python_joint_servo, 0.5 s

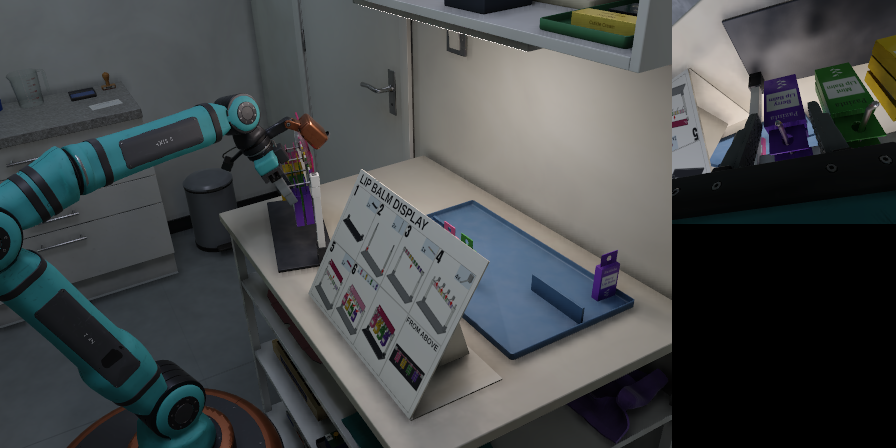R joints -11 -28 119 -15 69 39, 455 21 170, 38 -18 -91, 42 91 0, 53. Base. Camera -151 -1142 809, 46 74 -49, 82 -56 -8
arm.servo_j([-0.194, -0.481, 2.071, -0.269, 1.207, 0.680])
arm.gripper.move(0.053)
base.move(0.000, 0.000, 0.000)

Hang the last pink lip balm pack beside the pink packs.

arm.servo_j([-0.118, -0.481, 1.926, -0.206, 1.365, 0.560])
